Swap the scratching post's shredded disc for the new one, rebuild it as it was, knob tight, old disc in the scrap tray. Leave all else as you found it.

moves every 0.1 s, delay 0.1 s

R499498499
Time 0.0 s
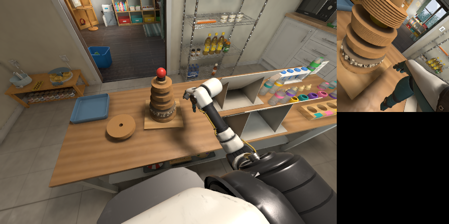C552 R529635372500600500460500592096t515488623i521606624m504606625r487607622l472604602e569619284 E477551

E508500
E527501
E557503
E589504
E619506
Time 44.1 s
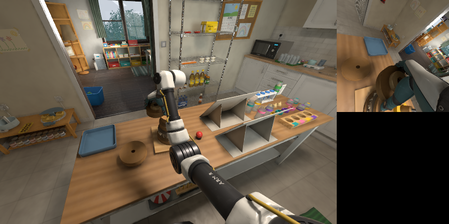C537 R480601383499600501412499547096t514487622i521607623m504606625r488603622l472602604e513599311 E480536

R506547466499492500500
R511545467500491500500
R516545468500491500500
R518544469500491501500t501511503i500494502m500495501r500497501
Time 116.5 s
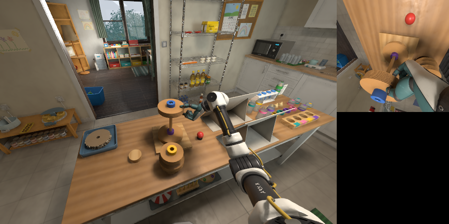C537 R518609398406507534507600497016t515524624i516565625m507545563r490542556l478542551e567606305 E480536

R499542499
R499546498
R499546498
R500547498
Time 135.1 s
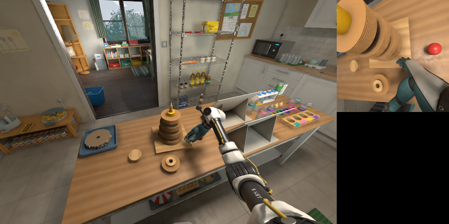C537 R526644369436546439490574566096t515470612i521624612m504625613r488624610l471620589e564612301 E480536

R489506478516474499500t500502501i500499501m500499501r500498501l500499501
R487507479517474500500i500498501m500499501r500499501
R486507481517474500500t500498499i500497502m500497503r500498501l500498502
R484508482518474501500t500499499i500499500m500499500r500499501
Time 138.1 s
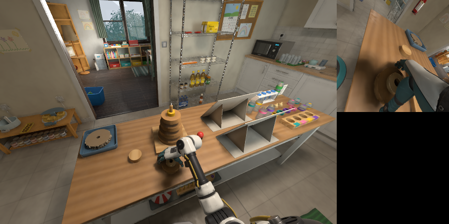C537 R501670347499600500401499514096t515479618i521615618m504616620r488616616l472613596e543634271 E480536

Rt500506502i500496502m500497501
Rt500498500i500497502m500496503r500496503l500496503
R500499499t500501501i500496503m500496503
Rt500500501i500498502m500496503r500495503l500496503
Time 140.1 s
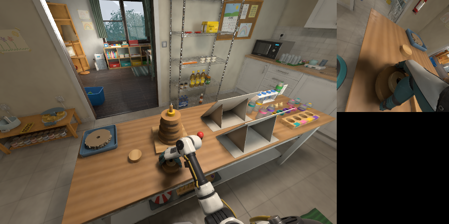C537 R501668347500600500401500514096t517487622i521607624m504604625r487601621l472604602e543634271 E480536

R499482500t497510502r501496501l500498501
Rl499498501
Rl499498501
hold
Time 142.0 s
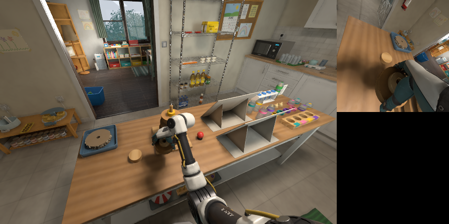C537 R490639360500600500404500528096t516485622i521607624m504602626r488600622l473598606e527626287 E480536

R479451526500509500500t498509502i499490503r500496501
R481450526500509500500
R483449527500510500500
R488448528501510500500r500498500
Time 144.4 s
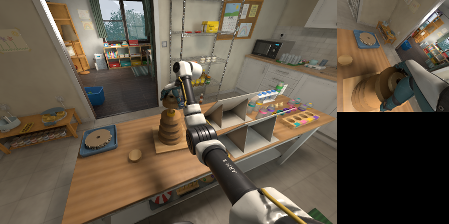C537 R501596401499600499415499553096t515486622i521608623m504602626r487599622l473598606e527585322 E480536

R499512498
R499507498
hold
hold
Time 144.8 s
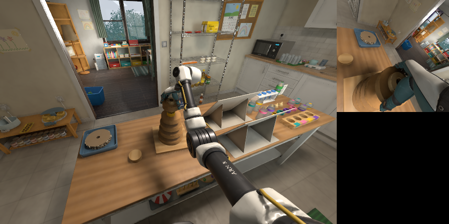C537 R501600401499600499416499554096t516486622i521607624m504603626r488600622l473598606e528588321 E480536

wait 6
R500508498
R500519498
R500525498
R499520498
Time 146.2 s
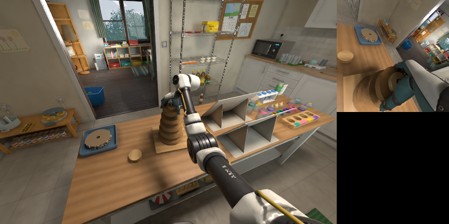C537 R501609401499600500416499553096t516486622i521607624m504603626r488600622l473598606e529593319 E480536

hold
Rt499505501i499495502m500496500r500498500l500501500
Rt499500500i500499500m500500501r500500501l500501500
Rt500498500i500502499m500502500r500502500l500502499
Rt500496499i500503498m500504499r500504500l500503498
Rt501494497i500509494m500511495r500512496l500511493
Rt501491494i500513491m500510495r500513495
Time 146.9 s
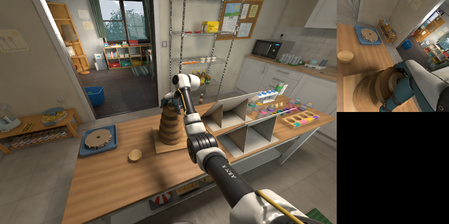C537 R501609401499600499415499553096t515480620i521610623m504606625r488603622l473599605e529593319 E480536

Rt501494495i500513490m500507496r500510495
Rt500496496i500506495
Rt499498497i500496502
Rt499499499i500493505l499504497
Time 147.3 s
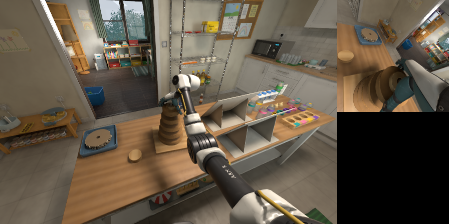C537 R501610401499600499415499553096t516472615i521622614m504615620r488615617l473606601e529593319 E480536

Rt502503502
Rt500506504
Rt501505503l499504497
Rt501503501
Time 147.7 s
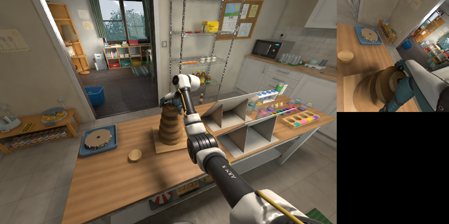C537 R501609401499600499416499553096t516476617i521615619m504615620r488615617l473607600e529593319 E480536

R500491498t499502501
R500479498t499501500l499504497
R500465499t499501500i500499500l499505497
R501457500
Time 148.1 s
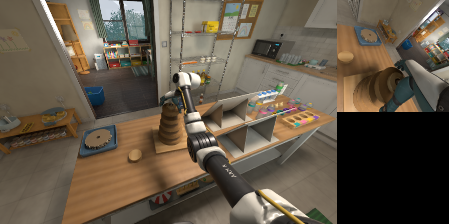C537 R501605401499600499416499554096t515479618i521615619m504615620r488615617l473608599e529592319 E480536

R503461503501502500500t500502501i500498501m500499500r500497502l499501499
R507473506501505500500t500506503i500497502m500498501
R510488509501507500500t500504503i500497503m500495503r500495503l500496503
R514498512502507500500t500504503i500496503
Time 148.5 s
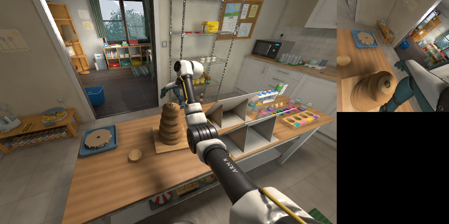C537 R503593403498600500418499557096t515482620i521612620m504614621r488613618l472610598e528584323 E480536

R516505513503507500500t500503502i500494503m500495503r500495503l500495504
R519510513503507500500m500499500
R520515512503507500500t500506502i500494503m500498501r500495501l500496503
R522519511503507500500t500503501i500496501m500496501
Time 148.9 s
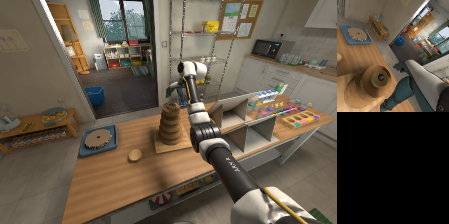C537 R509596409498600503423497564096t515486622i521607624m504609624r488608621l472605602e531584323 E480536

R523522509503507500500t500504502i500496502m500496502r500495500l500497502
R525523507503506500500t500502501i500497501m500496501l500498501
R525524504502505500500t500502501i500498500m500494501r500495500l500497502
R524525501501505500500t500505501i500497500m500495500
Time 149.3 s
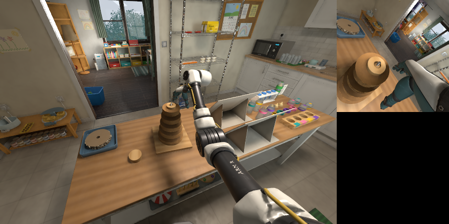C537 R518605413499600507429494570096t515490624i521601626m504604625r488602621l472601604e536588322 E480536

R523526498500505500500i500497500m500495500r500495500
R523527496499504499500t500505500i500497499m500495500l500498501
R522527493499504499500t500504500i500497500m500495500r500495500l500497502
R522527492498504499500t500504500i500497500m500495500
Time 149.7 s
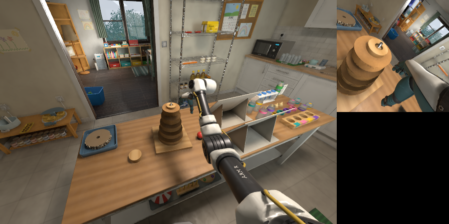C537 R527615413500600506433495574086t515496625i521596626m504597625r488597621l472597606e543594319 E480536

R522528490498504500500t500504500i500495500m500495500r500495500l500497501
R523528490498503500500t500504500i500496500m500495500l500497501
R523529489498503500500t500504500i500496500m500495500r500495500l500496502
R523528490498504499500t500504500i500496500m500495500
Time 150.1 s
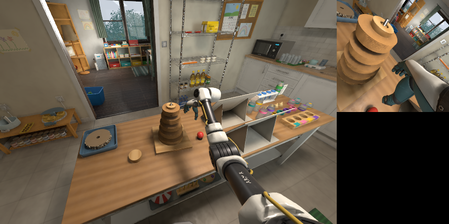C537 R536627409500600504437497577075t516501625i521591626m504591625r488591621l472593608e549600315 E480536

R524531489498505500500t499504500m500495500r500495500l501496501
R527535489499505500500t500504500i500496500
R529541487499506500500t500504500l500498500
R530545487499507500500t500501500i500500499
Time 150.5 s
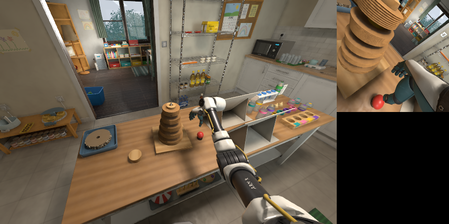C537 R546640406500600501442499581065t515506625i521587626m504586625r488586621l473588609e556605309 E480536

R526544488499508500500t500505500i500498500m500498500
R520538491499507501500t500502500i500499500m500499500
R511526494t500507500i500496501m500498500
R504513497t500499500i500501500m500501500
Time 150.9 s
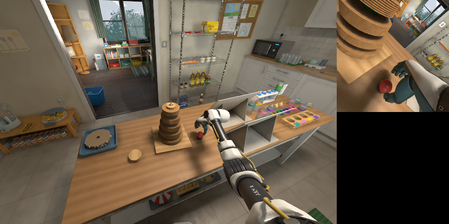C537 R555656402499600500450500586060t515509625i521585625m504584625r488586621l472588609e562610303 E480536

R500502498i500501500
hold
hold
hold
R499505499500501500500
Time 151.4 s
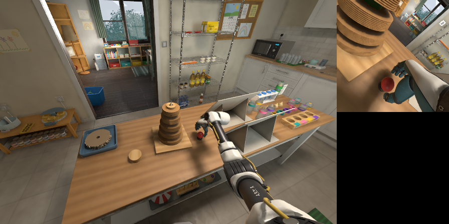C537 R556658402499600500450500586062t515509625i521585626m504585625r488586621l472588609e562611303 E480536

R499512500r500498500l500499500
R498520500t500506500i500497500m500498500
R499523500500500499500t500503500m500497500r500497500l500497500
R499524499t500506500i500497500m500498500l500498500
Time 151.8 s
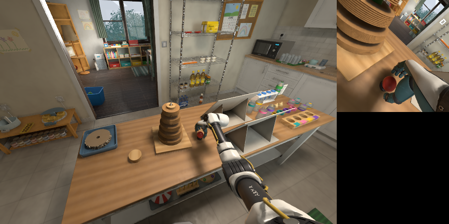C537 R555663402499600499451500587060t515510625i521585626m504585625r488584621l472587609e561611303 E480536

R499521499t500499500i501500500
R499513498i501500500m500499500
Ri500500499
Ri499500500
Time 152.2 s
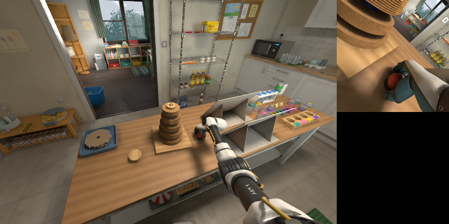C537 R555672402500600499450501587056t515512625i522583626m504583625r488583621l472585609e558610305 E480536

Rt500504500i499495500m500495500r500495500l500494500
hold
Rt500505500i500495500m500495500r500495500l500495500
Rt500504500i500495500m500495500r500495500l500495500
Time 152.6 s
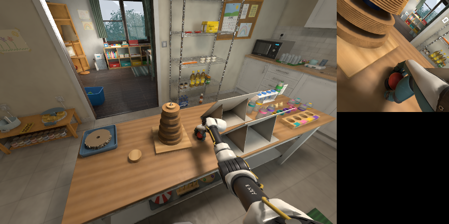C537 R555672402500600499451500587050t515514625i521579625m504579625r488579621l472580609e558610305 E480536

Rt500504500i500495500m500495500r500495500l500495500
Rt500504500i500495500m500495500r499495500l500495500
Rt500505500i500495500m500495500r499495500l500495500
Rt500505500i500495500m500495500r500495500l500495500
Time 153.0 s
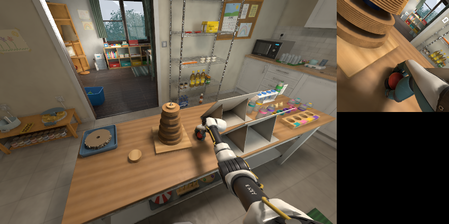C537 R555672402500600499451501587039t515519625i521573625m504573625r488573621l472574609e558610305 E480536

Rt500501500i500495500m499495500r500495500l500495500
Rt500506498i500498499m500499499r500495500
Rt501515497i500495499m500498499
Rt501523494i500491497m500496498
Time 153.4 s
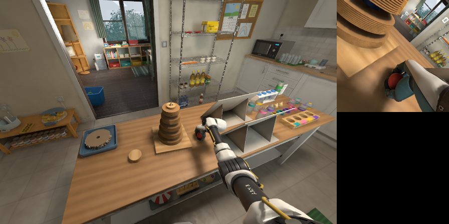C537 R555672402500600499451500587035t515519625i521569626m504569626r487567621l472568609e558610305 E480536

Rt501522495i500489498m500494498
Ri500487497m500492498r500499500l501498500
R499496499m501491497
R499489499
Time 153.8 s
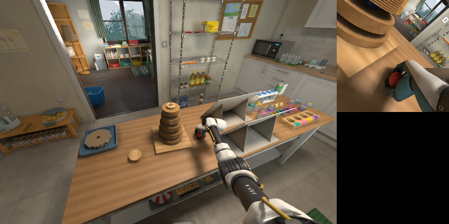C537 R555672402500600499451500587032t515524624i521570626m504571626r487565621l472567609e558610305 E480536

R499480499
R500474498
R500475498
R499482498
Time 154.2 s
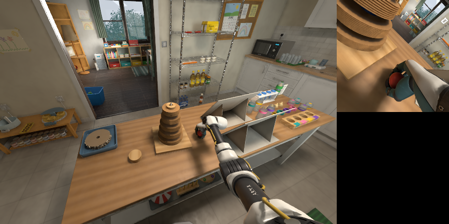C537 R555667402500600500451500587031t515524624i522569625m504571625r487564621l473566609e559611304 E480536

hold
hold
hold
hold
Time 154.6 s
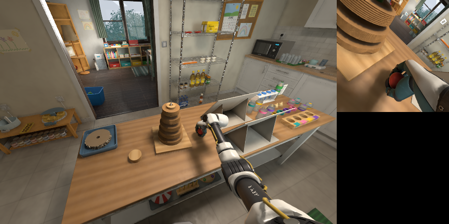C537 R555663402500600499451501587031t515524624i522569625m504571625r487564621l473566609e560611303 E480536

R492488500500497500500
R484479502501493500500
R472466505501488500500
R465461505500485500500
R462453505500482500500
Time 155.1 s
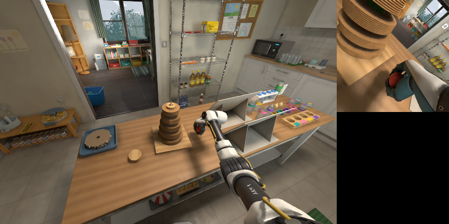C537 R550657403500600500444500583031t515524624i522569625m504571625r487564621l473566609e559609305 E480536

R465450504500482500500
R472445501500482501500
R478443498500483501500
R487441495500484500500
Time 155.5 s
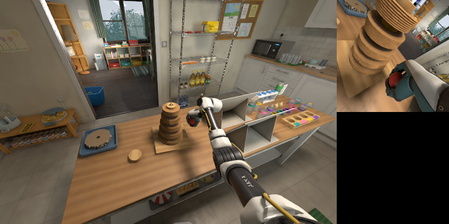C537 R538639405500600500426500568031t515524624i522569625m504571625r487564621l473566609e553603312 E480536

R491439493501485500500
R492438493500485500500
R490439493500486501500t502520495i498489497
R483442497500486500500
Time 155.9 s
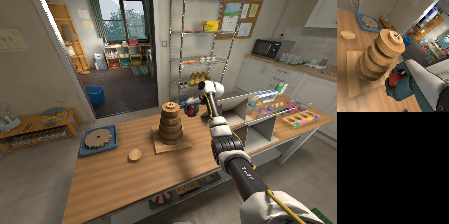C537 R533617404500600501414499551031t515524624i522569625m504571625r487564621l473566609e551593318 E480536

R476446499500487500500
R466451501500487500500
R458457501500487500500
R451469499500487500500
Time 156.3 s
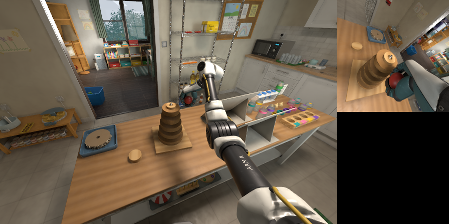C537 R525597404499600501407499536031t516523624i521569625m504571625r487564621l473566609e543579325 E480536

R448479496501488500500
R454494493500491500500
R464502493501494500500
R480505495500497500500
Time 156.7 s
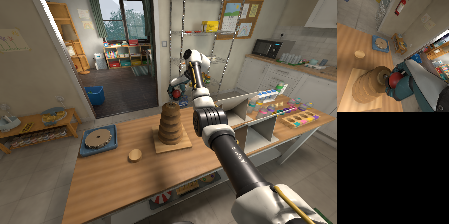C537 R507589403499600501402499520031t516524624i521569625m504571625r487564621l473566609e531568327 E480536

R492502497
hold
hold
hold
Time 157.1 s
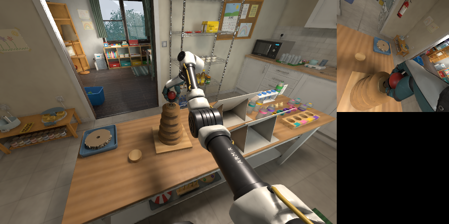C537 R502591402499600501402499518031t516524624i521569625m504571625r487564621l473566609e528569327 E480536

R498503497501500500500
R497508496
R498511496
R499508497
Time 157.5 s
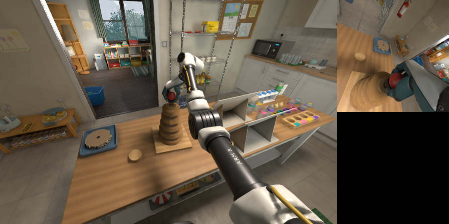C537 R502592402499600501402499518031t516524624i521569625m504571625r487564621l473566609e528571326 E480536

R500507498
R500507498
hold
R499501498500502500500
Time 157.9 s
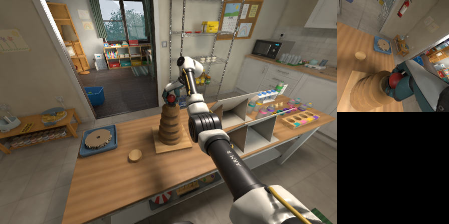C537 R502596402499600501402499518031t516523624i521569625m504571625r487564621l473566609e529574326 E480536

R498499498500515500500
R498499499500530500500t500520494
R497499499500543500500
R497499499500548500500
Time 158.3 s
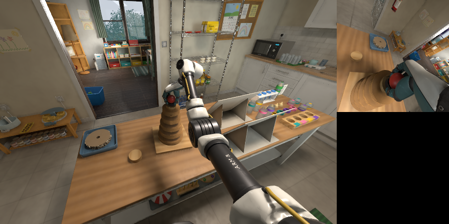C537 R502597402499600501406499534031t516523624i521569625m504571625r487564621l473566609e529581324 E480536

R497499499500551500500
R497499500500551500500
R498499500500552499500
R498499500500552499500
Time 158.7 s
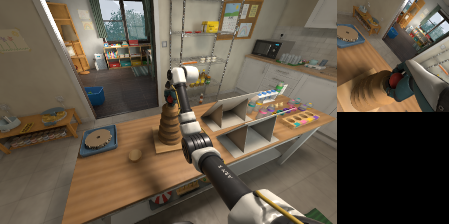C537 R501597402500600501445499584031t514523624i521568625m504571625r487564621l473566609e522593318 E480536

R498499500500552499500
R499499499500552499500
R499499499499552499500
R499499499499552499500
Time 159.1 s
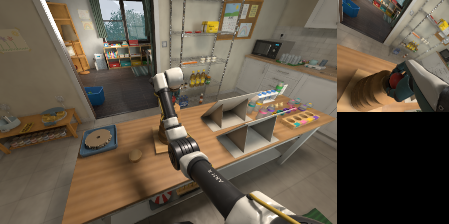C537 R501597403500600501509499600031t514524624i521569625m504571625r487564621l473566609e510593314 E480536

R499499499499550499500
R500499499500548499500t503519496m501489497
R500498498500540499500
R499498497500524499500
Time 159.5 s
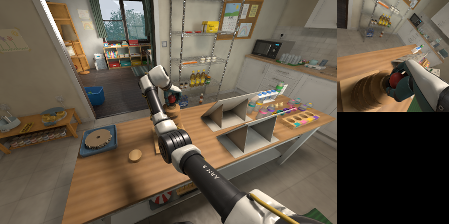C537 R501597404501600500568499573031t514524624i521569625m504572625r487564621l473566609e503583315 E480536

R499499497499510500500
hold
hold
hold
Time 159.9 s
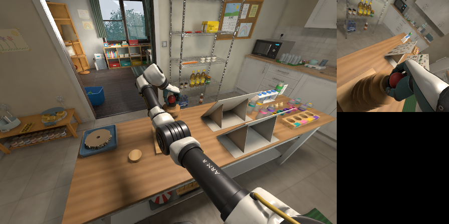C537 R502597404501600500582499557031t515524624i521569625m505572626r487564621l473566609e502576316 E480536

Rt501511497i500493498m500494498
Rt500502500i500499500m500499500
Rt500498500i500502500m500502500r500502500l500502500
Rt500496500i499503500m500503500r500504500l500504500
Rt500491500i499507500m500507500r500512500l500512500
Rt500490500i500510500m500510500r500513500l500515500
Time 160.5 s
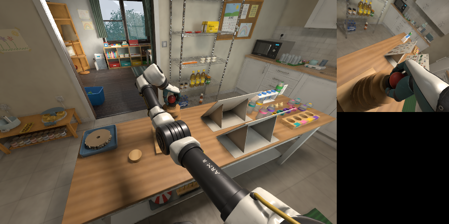C537 R501597404501600500582499557038t515521624i521573625m504575626r487567621l473569609e502576317 E480536

Rt500493500i500509500m500506500r500511500
Ri500503500m500501500r500506500
hold
hold
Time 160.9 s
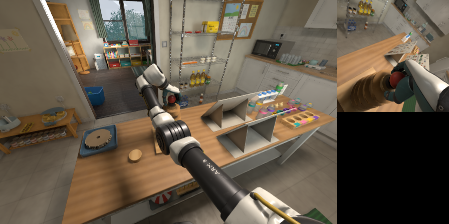C537 R501597404501600499582499557054t515513624i521581626m504581626r487580621l473582609e502576317 E480536

R499496498500494500500m500499499
R500493498500480501500
R501490497501466502500t500501500
R502488497501456501500
R502487497501450501500
